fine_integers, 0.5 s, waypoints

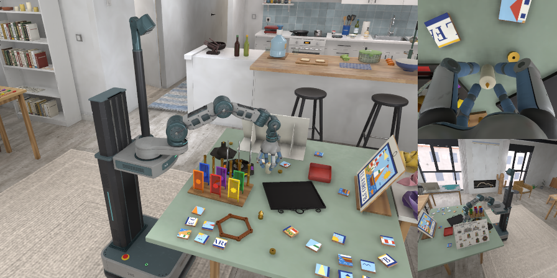R 677 271 851, 0 0 -100, 52 -85 0, 48, tips 0 -34 157, 33 0 157, 0 33 157, -33 0 158. Base. Camera 950 -1283 1801, -34 82 -45, 92 38 0
67662,27132,85137,-30235,-8523,22,4798,0,-3372,15730,3303,0,15741,0,3325,15740,-3310,0,15773,0,0,0

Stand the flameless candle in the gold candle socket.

67665,27139,85177,-30231,-8524,4,1277,0,-1693,15746,1604,0,15756,0,1626,15755,-1886,0,15778,7,0,-4
